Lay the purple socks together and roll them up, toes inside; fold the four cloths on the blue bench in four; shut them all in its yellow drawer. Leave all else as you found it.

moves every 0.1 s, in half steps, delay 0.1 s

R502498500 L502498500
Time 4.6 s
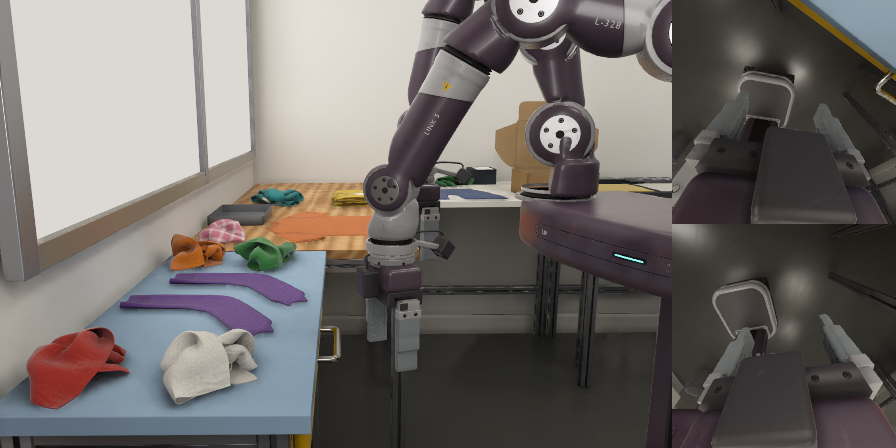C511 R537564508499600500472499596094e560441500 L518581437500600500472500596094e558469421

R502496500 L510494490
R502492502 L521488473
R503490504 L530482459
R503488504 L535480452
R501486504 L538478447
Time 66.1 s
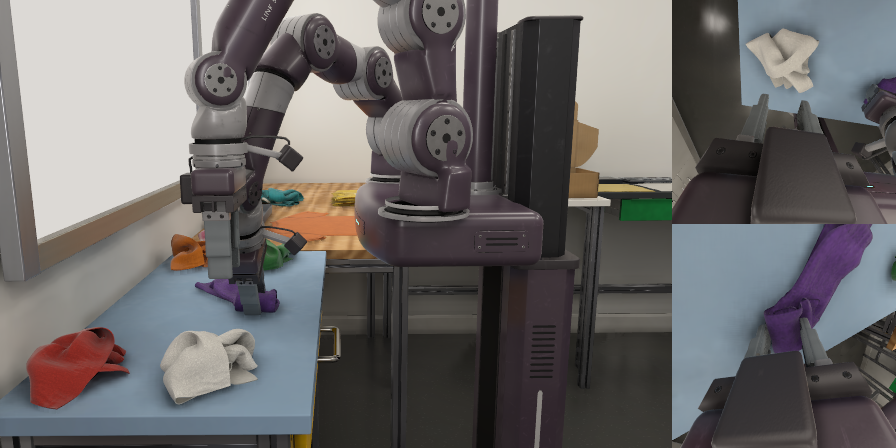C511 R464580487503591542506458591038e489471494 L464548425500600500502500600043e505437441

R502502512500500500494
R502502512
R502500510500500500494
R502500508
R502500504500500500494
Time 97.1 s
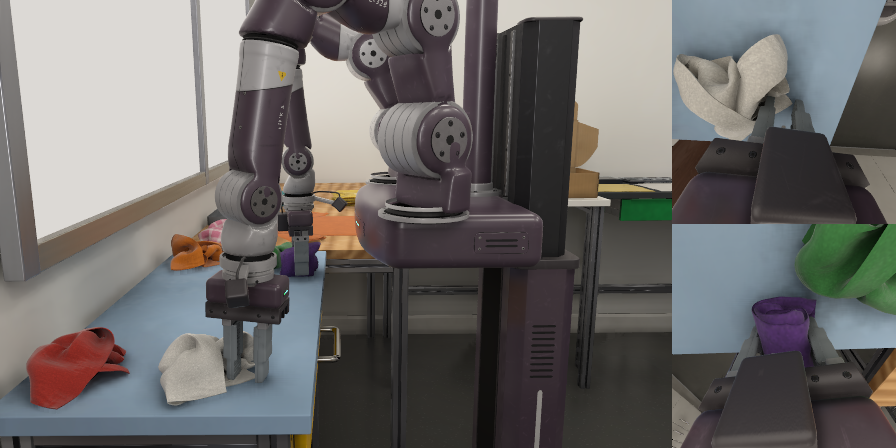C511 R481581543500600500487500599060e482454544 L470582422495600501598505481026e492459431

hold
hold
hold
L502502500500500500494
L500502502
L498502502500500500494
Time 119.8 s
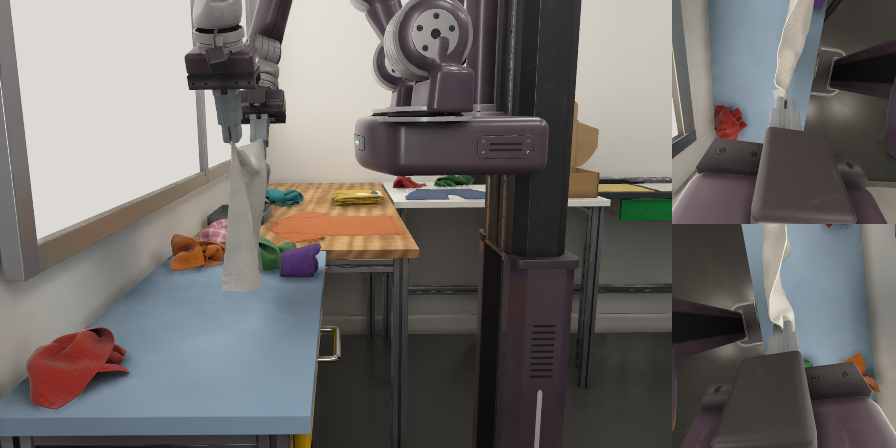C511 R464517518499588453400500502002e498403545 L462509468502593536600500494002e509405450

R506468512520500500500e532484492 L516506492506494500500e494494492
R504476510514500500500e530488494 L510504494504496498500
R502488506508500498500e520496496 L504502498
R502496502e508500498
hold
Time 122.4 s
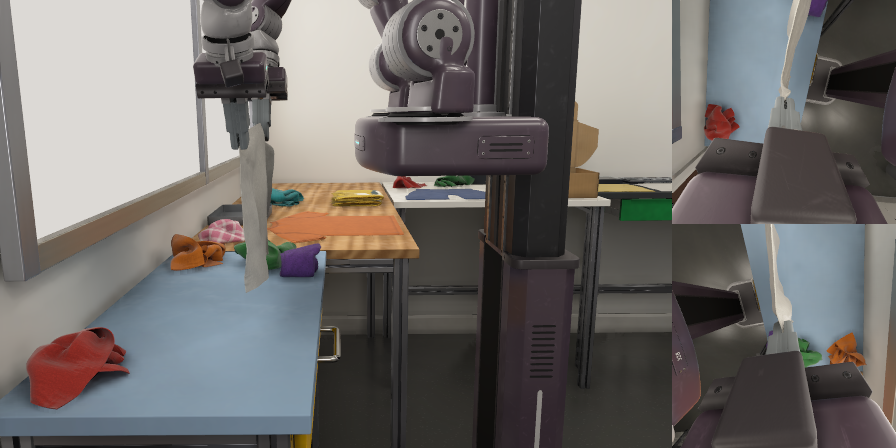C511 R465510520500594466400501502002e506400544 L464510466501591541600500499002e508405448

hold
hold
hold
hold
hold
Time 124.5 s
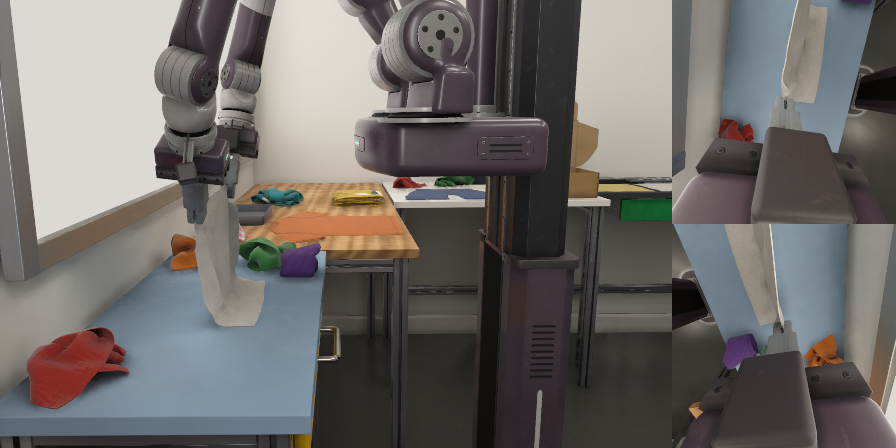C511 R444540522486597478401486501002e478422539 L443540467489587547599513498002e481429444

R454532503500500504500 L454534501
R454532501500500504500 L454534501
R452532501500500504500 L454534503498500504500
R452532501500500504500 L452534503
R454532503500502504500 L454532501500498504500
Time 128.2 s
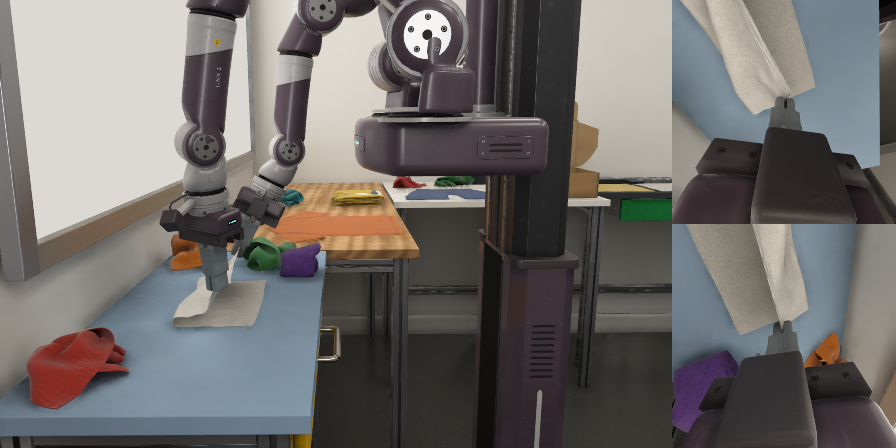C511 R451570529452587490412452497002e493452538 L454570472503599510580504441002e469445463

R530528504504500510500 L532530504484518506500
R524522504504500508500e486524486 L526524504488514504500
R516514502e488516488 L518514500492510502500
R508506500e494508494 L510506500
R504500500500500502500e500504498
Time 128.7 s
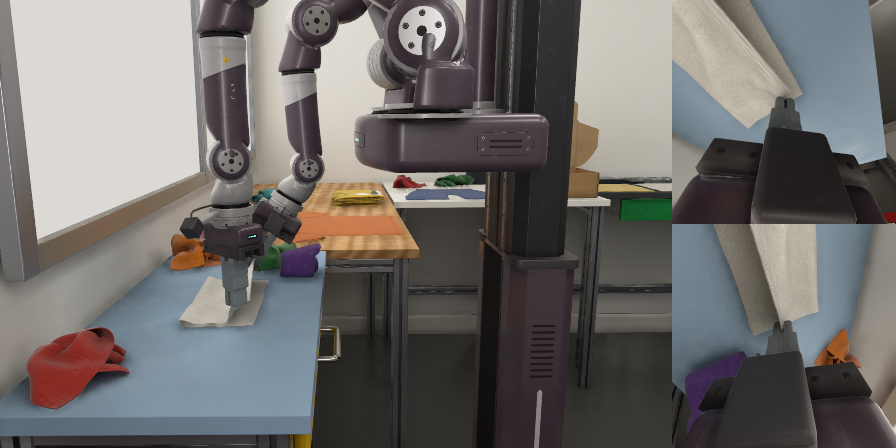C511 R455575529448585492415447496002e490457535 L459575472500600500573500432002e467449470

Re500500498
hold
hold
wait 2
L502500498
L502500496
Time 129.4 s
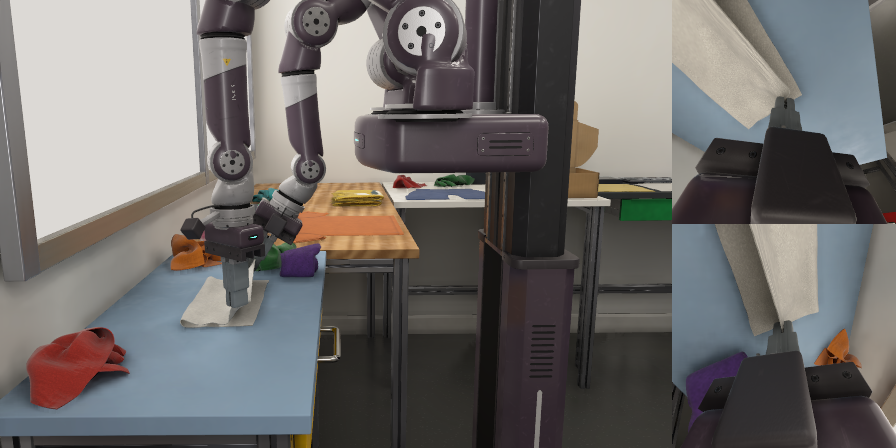C511 R455575529447585492415447496002e490457535 L459575472500600500573500432002e467449470

hold
hold
R508504500 L504506500
R512512502 L506514500
R516516502e488518494 L506520500
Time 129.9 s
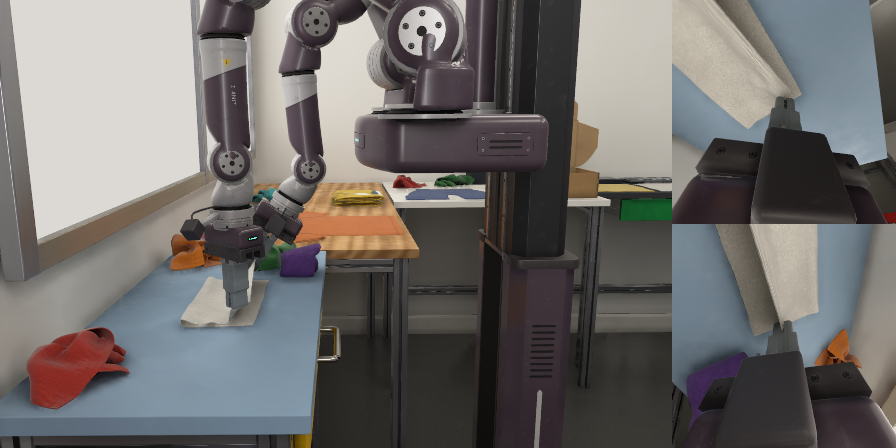C511 R456576529447585492415447496002e490459534 L459577472500600500573500432002e468451470

R518518502e482520492 L506520500
R516516502e482518492 L506518500
R512510502e486514494 L504512500
R508504502
L502500500
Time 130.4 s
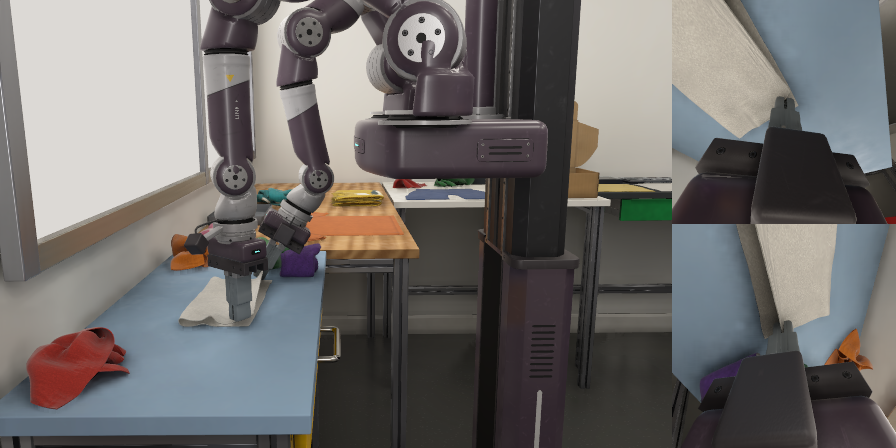C511 R460580529447585492415447496002e487463533 L460581472500600500573500432002e469455470

hold
hold
hold
R502496500500500500516 L504500498500500500518
R500494500 L504500496
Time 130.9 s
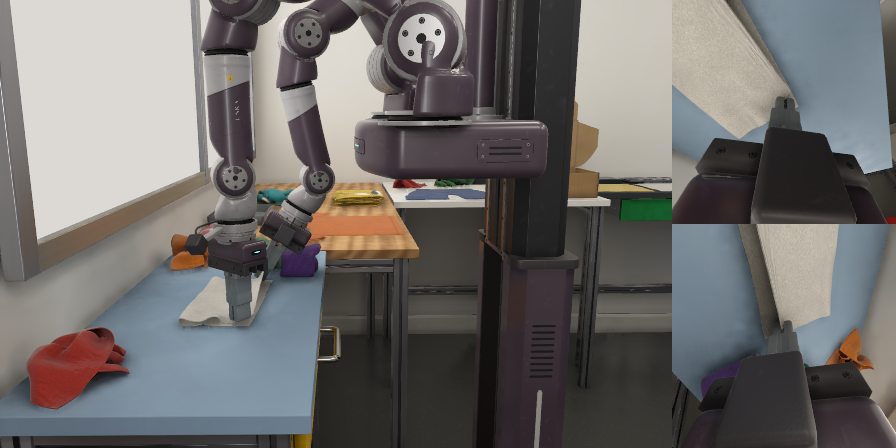C511 R460580530447585492415447496007e487463533 L460581472500600500573500432019e469455470

R500494500e490496496 L504500494
R502496500e486498496 L504498496
R502496500 L502498498
hold
hold
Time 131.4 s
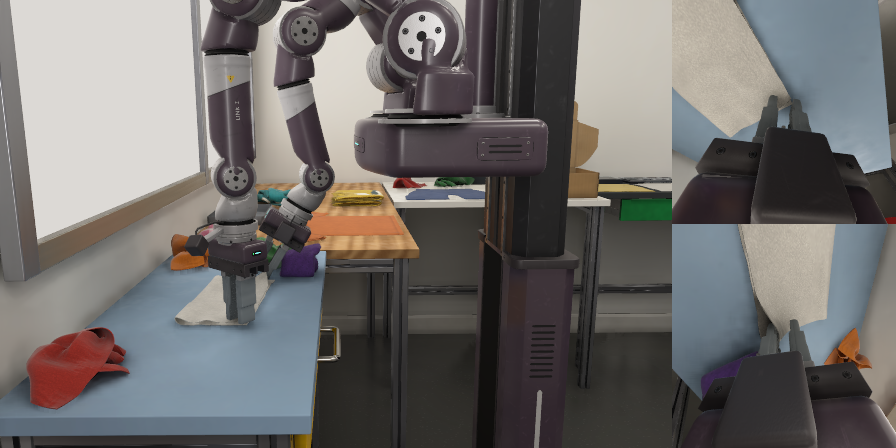C511 R460580530447585492415447496018e485462533 L460581471500600500573500432020e469455469

hold
hold
R512496500 L510496494
R522492502e500496492 L518494486
R528484502498500496500 L518484484
R526476500496498492500 L518474484
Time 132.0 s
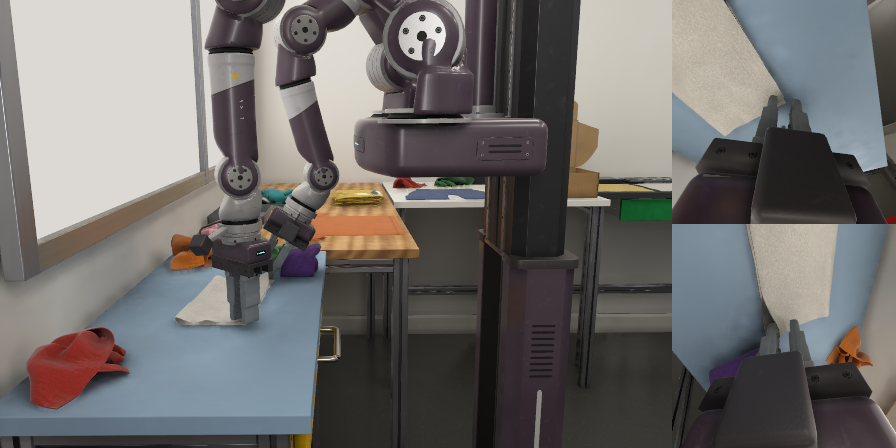C511 R464578530448585492415448496018e485460532 L463580469500600500573500432020e472453467

R518468500496498488500 L514468488
R512462502494498486500 L510464492
R510460502492496484500 L508462494
R510462502492496484500 L508466496
R508470500494498488500 L506472496
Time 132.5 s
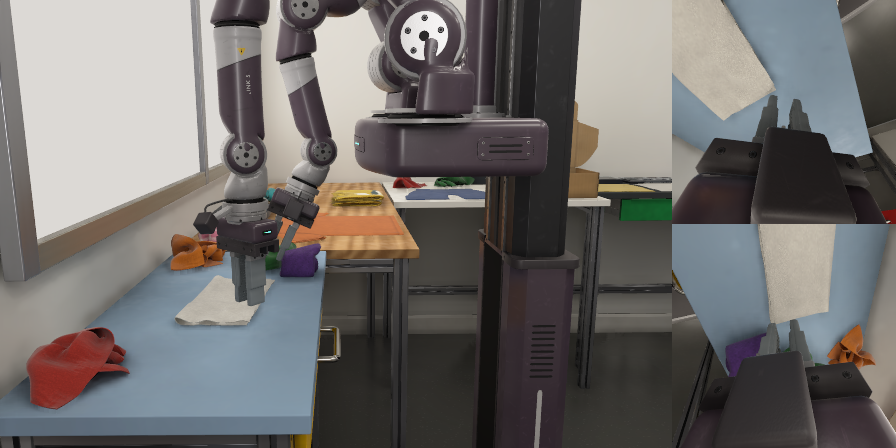C511 R467568530460591485409459497018e486447538 L465570467500600500573500432020e474444464

R506478500496498492500 L506480496
R504488500e496486506 L504490498
Re494496500
L502498500
hold
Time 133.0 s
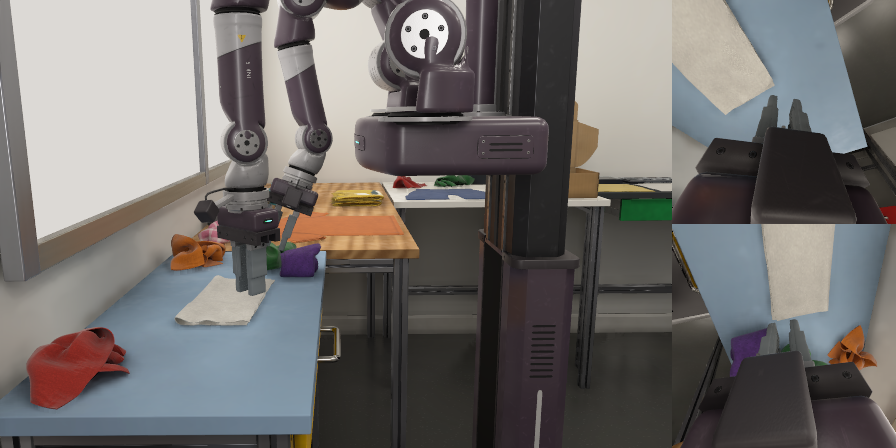C511 R468565530464592483407463496018e486444540 L466568466500600500573500432020e474441464

hold
hold
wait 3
Le502502500
Le474498506
Le492500504
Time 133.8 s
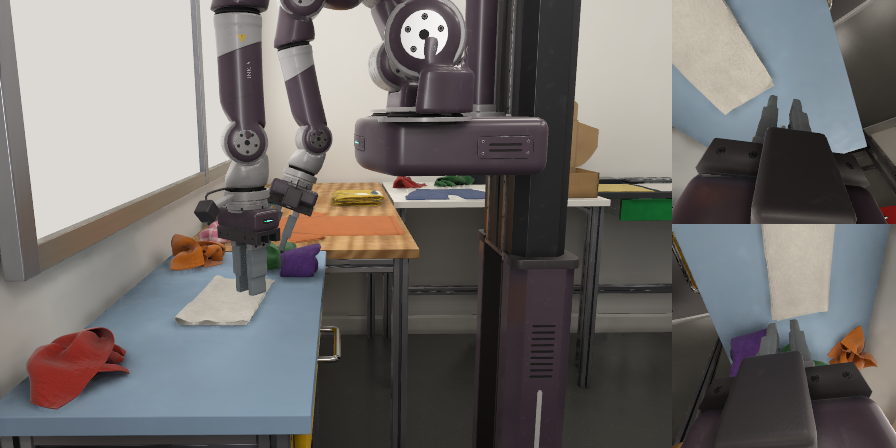C511 R468565530464592483407462496018e486444540 L466568466500600500573500432020e474441464

Le470498508
Le472498506
Le472498506
R502498500500500500540 L502498502500500502516
R502496504500506498540 L496498510500494502500
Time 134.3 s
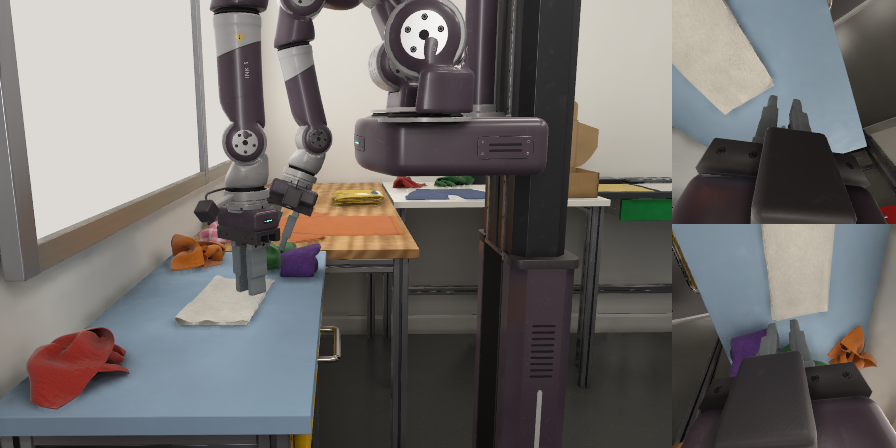C511 R468565530464592483407463496019e486444540 L466568466500600500573500432022e474441464

R500494510500512496540 L490496522500484500500
R498494516498518496521 L485494534500476500500
R498492518498522496500 L479494542500468500500
R498492520498522494500 L477492546500466500500
R498492520498522494500 L477492546500466500500
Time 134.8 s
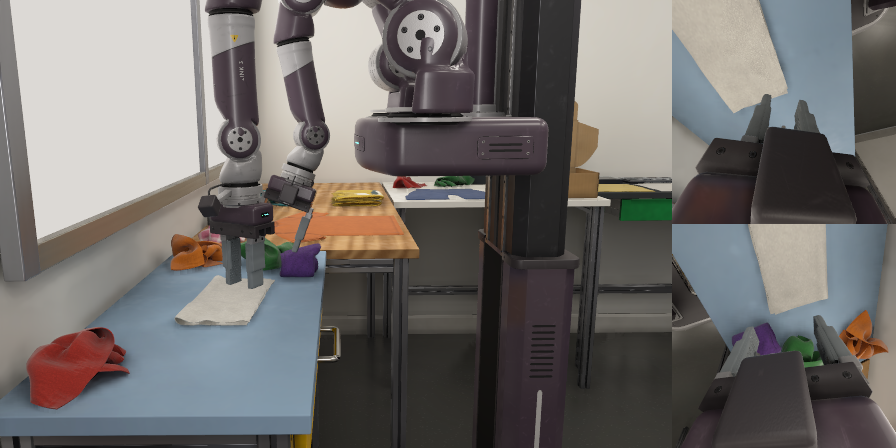C511 R467564535465593488407467513079e486441542 L461567476500600500587499451036e469440473

R498492520498524494500 L475492548502466502500
R498490518498524494500 L475492548502466502500
R498490518498524494500 L475490546500466502500
R498492520498524494500e500490510 L475490546500466500500e508500528
R498492520498522494500e504490510 L471492548500466500500e516504522
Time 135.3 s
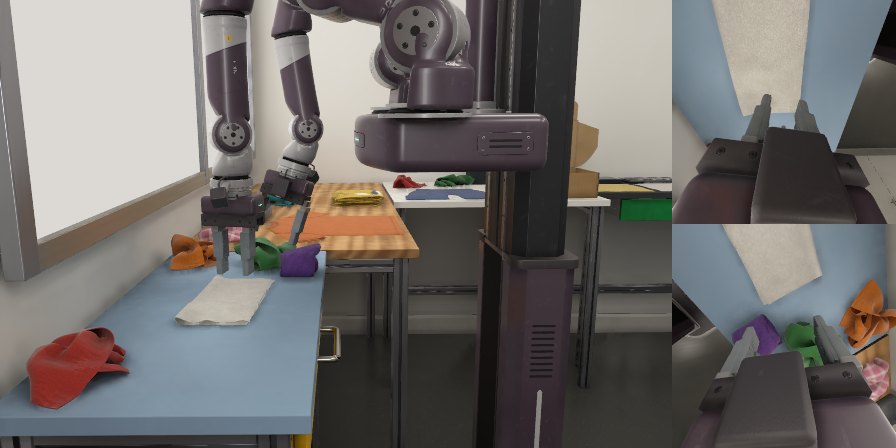C511 R466562540468595493410473534079e485438544 L456566488500600501598501480036e466440483

R500492518498522494500 L471486544496460500500
R498488518498524494500 L477486534496460502500
R498490518498524494500 L490500518500464500500
R498492518498524494500 L496506508502464500500
R498492518500524492500 L498506506502464502500
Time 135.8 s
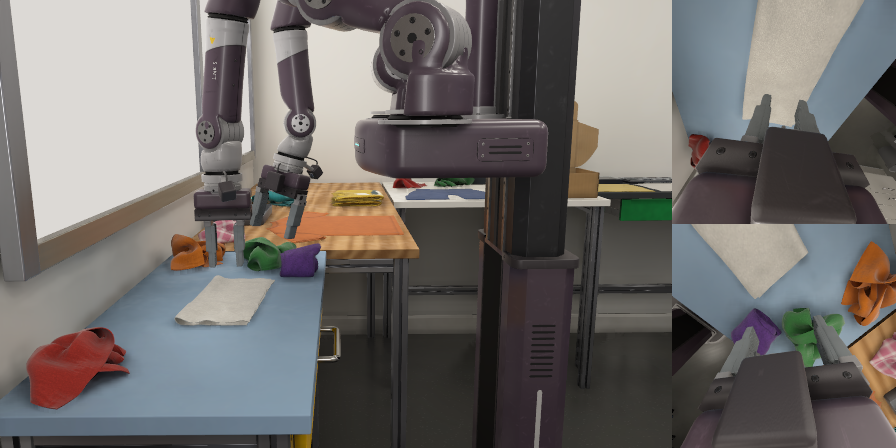C511 R465560545472596496418478552079e486436547 L451565496500600499599500511036e468441486

R498490520500524492500 L500504504500466502500
R498490520498524494500 L502504504500466500500
R498490518498524494500 L502506504500466500500
R498492518498524494500 L500506504500466500500
R496492518498522494500 L500506504500466500500
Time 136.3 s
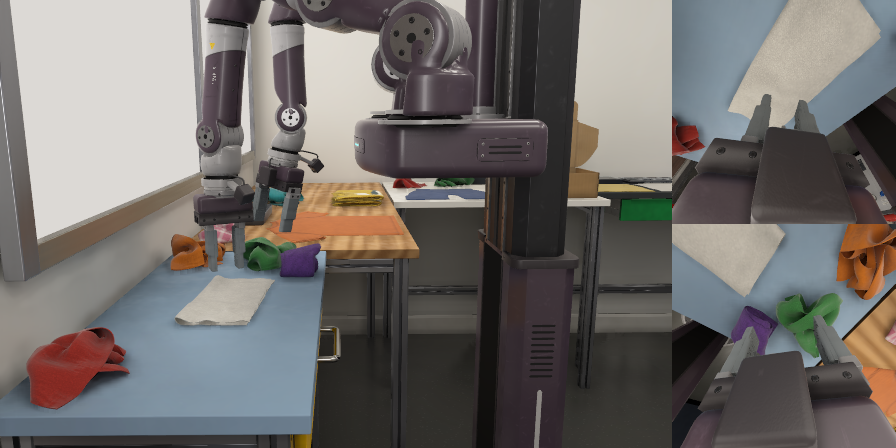C511 R464558551479598500432485572079e486433550 L451567497500600499589500546036e468443488

R498490518498522494500 L500506504500466500500
R498490518498524494500 L500504504500466500500
R498490518498524494500 L500504504500466500500
R498490520500524494500 L500506504500466502500
R498492520500522494500 L502506504502464502500
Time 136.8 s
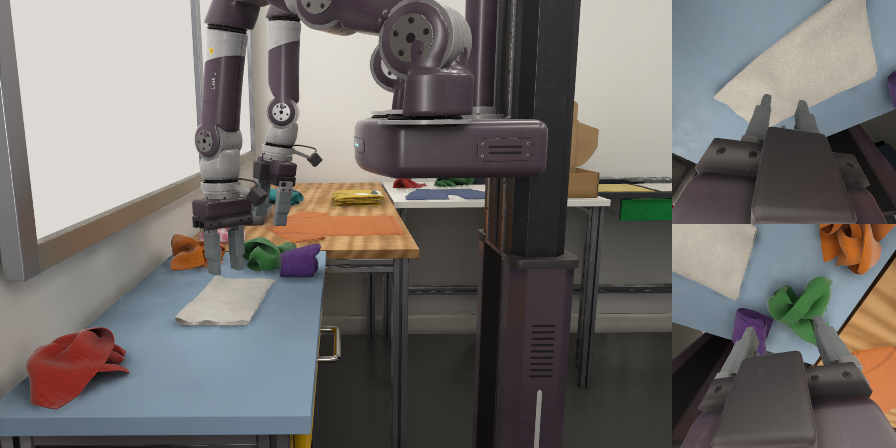C511 R463556556484599501447490584079e486431553 L450569499500600499572500570036e468445489

R498492518498522494500e488494514 L502504504502466500500e498504498
R498490518498524494500e486494516 L500504504500466500500
R498492518498524494500 L500506504500466500500
R498492520498524494500 L500506504500466500500
R500490520498524494500e502498514 L500504504500466500500
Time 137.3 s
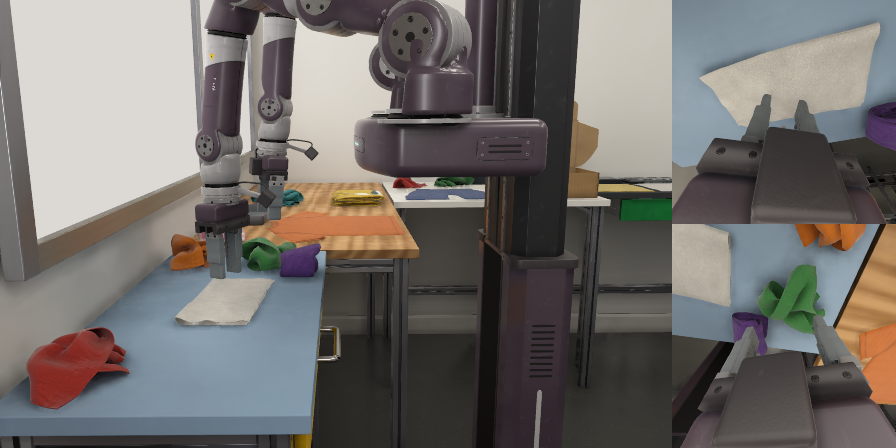C511 R462553562491600502469495595079e484429557 L450571500501600499542500591036e467447490

R500490520498524494500e506498512 L500504504500466500500
R498490520498524494500 L502504504500466500500
R498490518498524494500 L500506504500466502500
R498492518498524494500 L500518502500470500500
R498492518498522494500 L502532502500476500500
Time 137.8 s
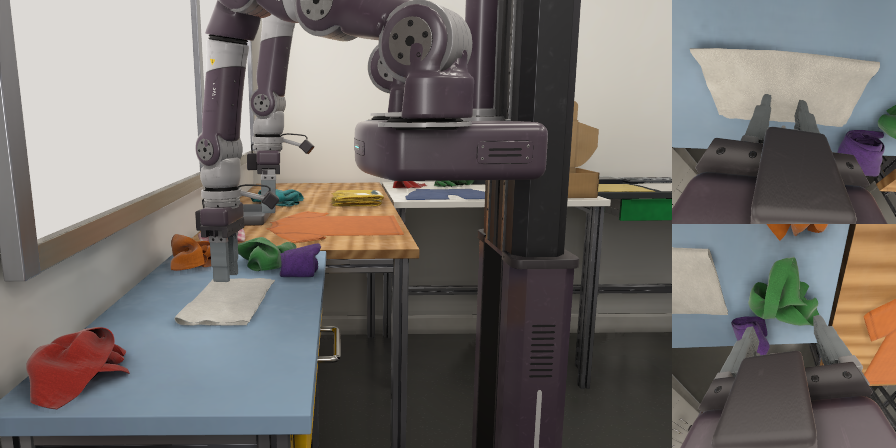C511 R462551568497600500491499600079e485428561 L450573502501600499511501599036e467450491

R498492516500518494500 L502536500500486500500
R498494510500512496500 L502534500
R502496504500506498500 L500522498
R502498500 L502508498
hold
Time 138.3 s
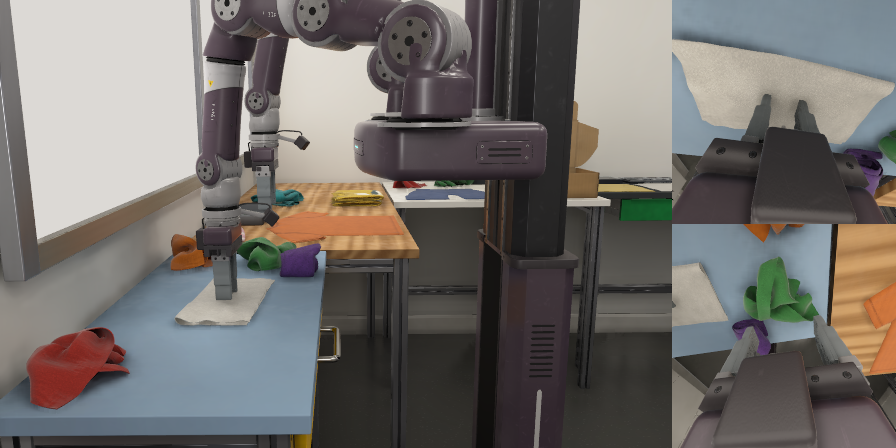C511 R461550570500600500501500600079e485428562 L450581502501600499505501600036e465457492

R502498498500500500500
hold
hold
L502504498
L502510500
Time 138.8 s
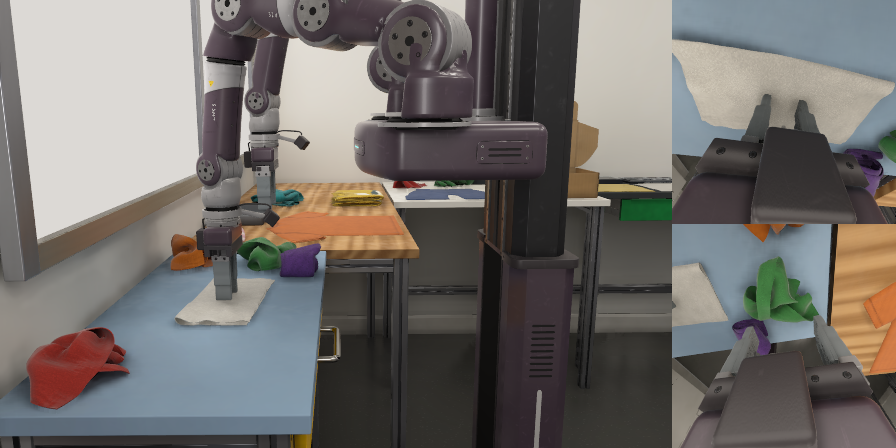C511 R461550570500600500501500600079e485428563 L450581502501600499505501600036e465457492

L502510500
L502506498
hold
hold
hold
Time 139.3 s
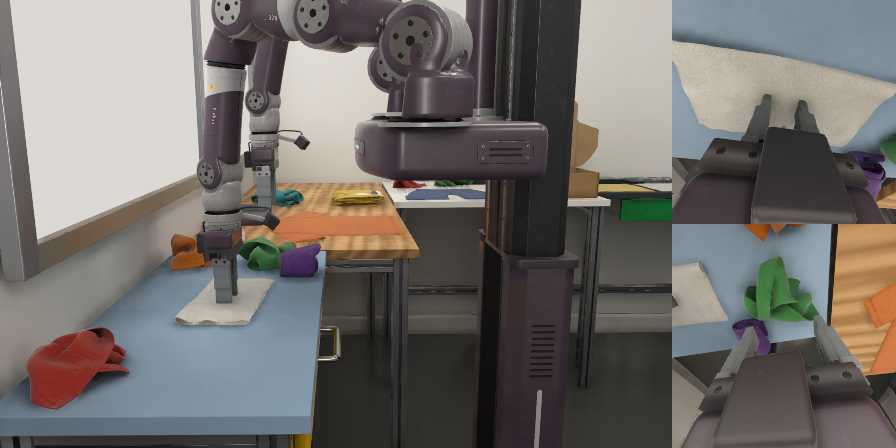C511 R461550570500600500501500600079e485428563 L450582502501600500505500600036e465458492

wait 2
L502504498500500500494
hold
L502502498500500500494
hold
L502502496500500500494
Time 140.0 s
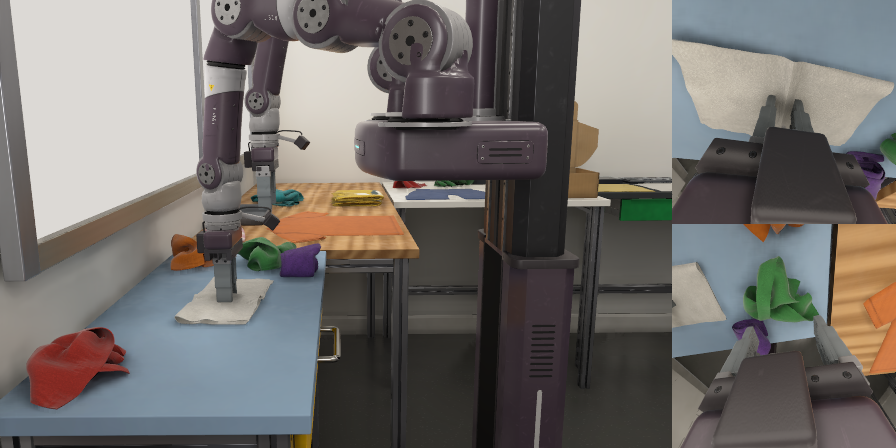C511 R461550570500600500501500600079e485428563 L450582502500600500505500600024e465458492

hold
L502504498500500500494
hold
L502502498500500500495
hold
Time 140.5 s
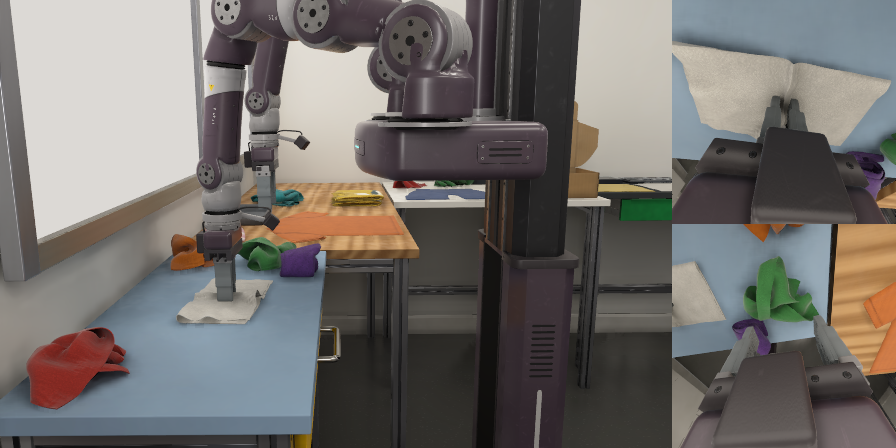C511 R461550570500600500501500600079e485428563 L449582502500600500505500600007e465458492

L504504498500500500497
hold
hold
L502502496
L502502496500500500497
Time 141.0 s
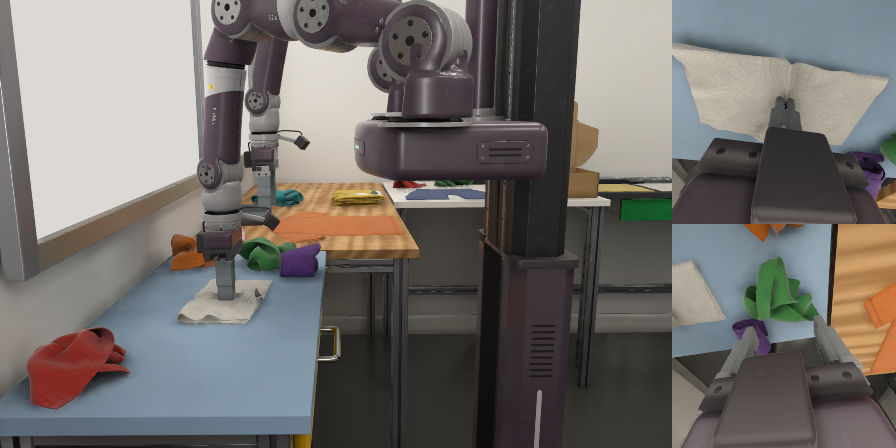C511 R461550570500600500501500600079e485428563 L449582502500600500505500600002e465458492

L504504498
hold
L504502498500500498504
hold
L502504498
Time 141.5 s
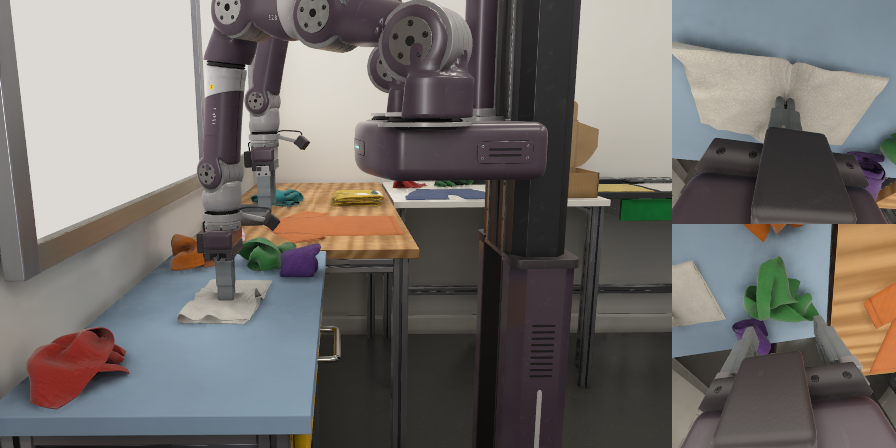C511 R461550570500600500501500600079e485428563 L449582502501600500505500600002e465458492

hold
hold
hold
L502488498
L504476498
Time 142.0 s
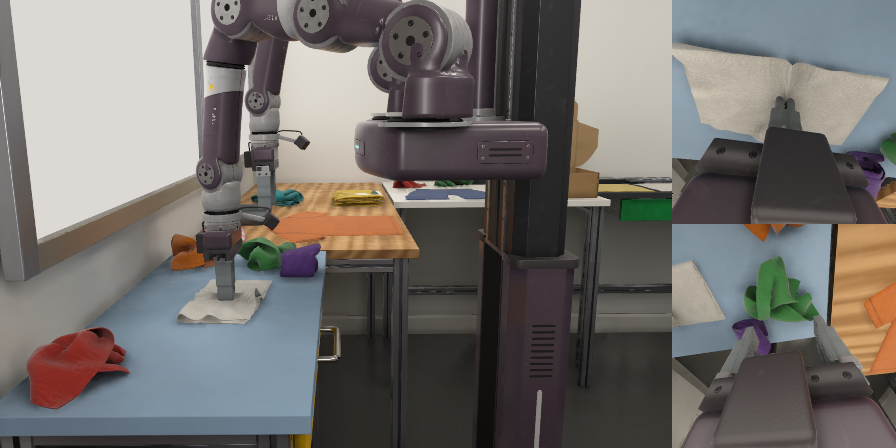C511 R461550570500600500501500600079e485428563 L449582502501600500506500600002e465457492

L504464498
L504456498
L504450496
L504448494
L504450492
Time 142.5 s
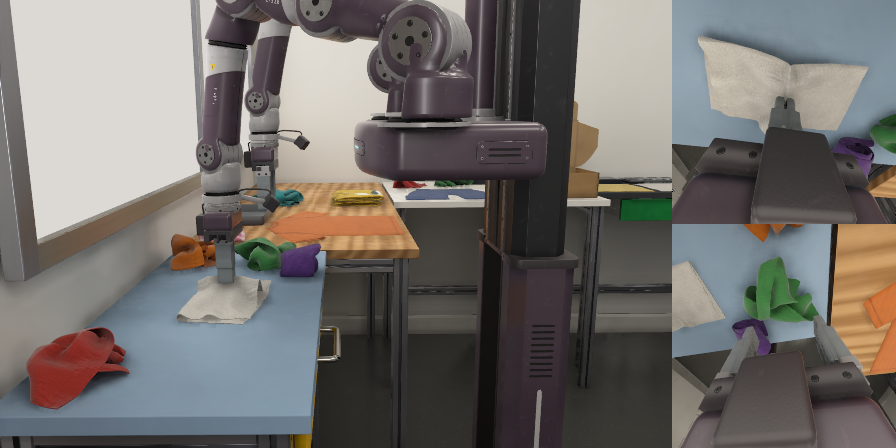C511 R461550570500600500501500600079e485428563 L450571502500600500506500600002e468446490

L504452488
L504452486
L504452484
L504452484
L504452484
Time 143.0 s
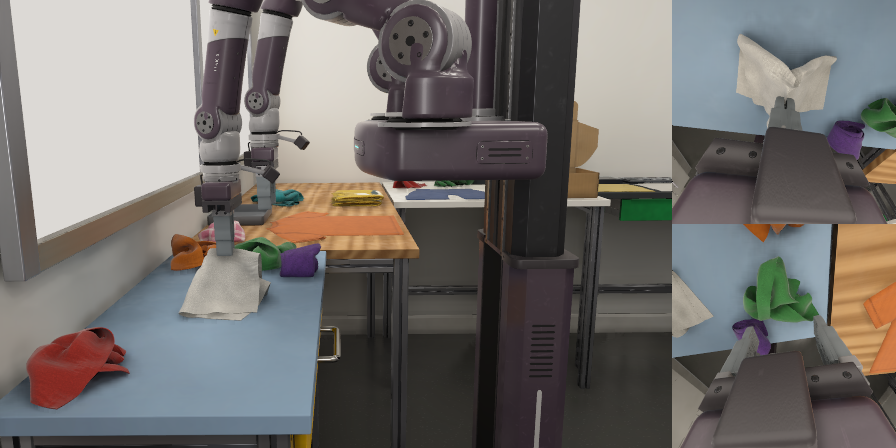C511 R461550570500600500501500600079e485428563 L451558499501600500506500600002e472435485

L506452484
L504456484
L504464488
L504474492
L504486494
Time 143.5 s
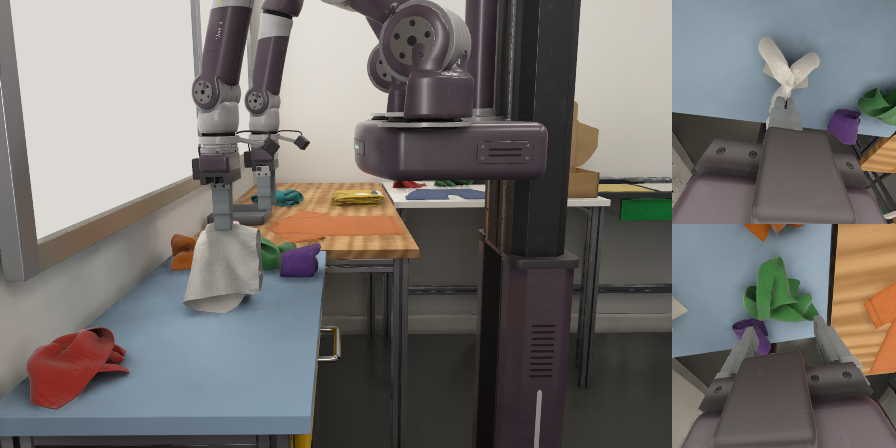C511 R461550570500600500501500600079e485428563 L451547495501600500506500600002e477426481

hold
hold
hold
R502498498
hold
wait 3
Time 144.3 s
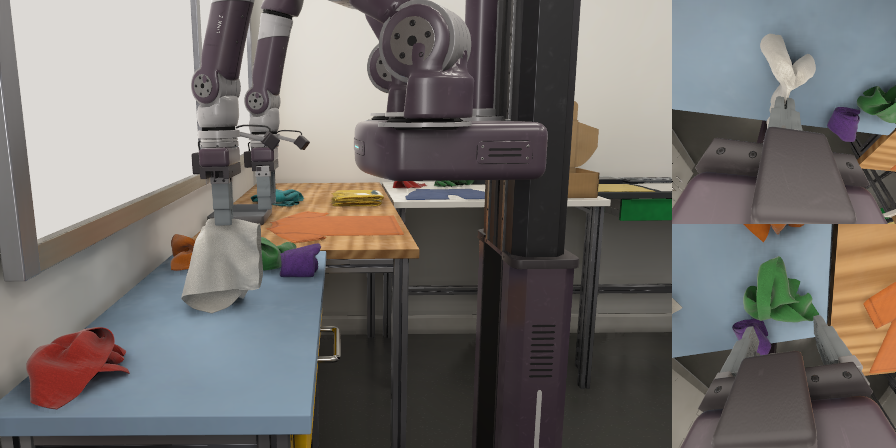C511 R461550570500600500501500600079e485428562 L451546495501600500506500600002e477426481

hold
R500500486500494500494 L500508486
R498502474500486500500 L498520474500502502500
R497504462500480500494 L497528462
R495504456500476500500 L497532456500502502500
R495504454500474502494 L499536452500504502500
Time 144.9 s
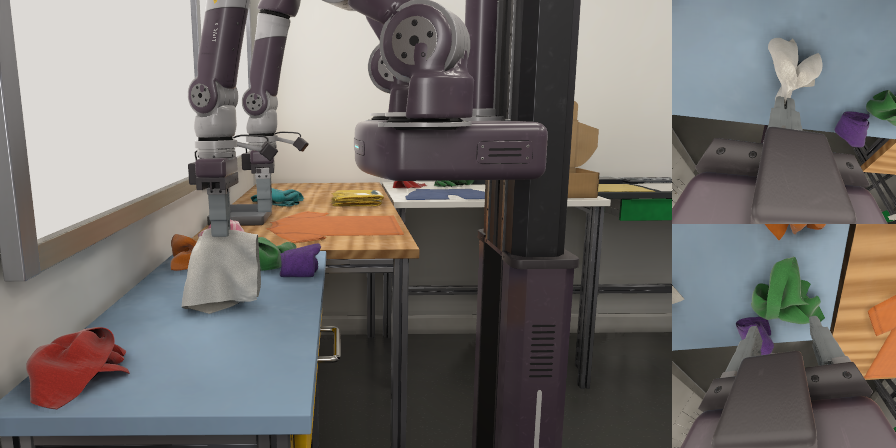C511 R460551563501600500488500599069e483429558 L450552488500600500507500600002e473429478

R495504454500474502500 L497536452500504502500
R495504454500474500494 L497536454500504500500
R495504454500474500500 L497536454500504500500
R493504454498474500494 L497538454498506502500
R493504454498474500500 L499538454498506502500
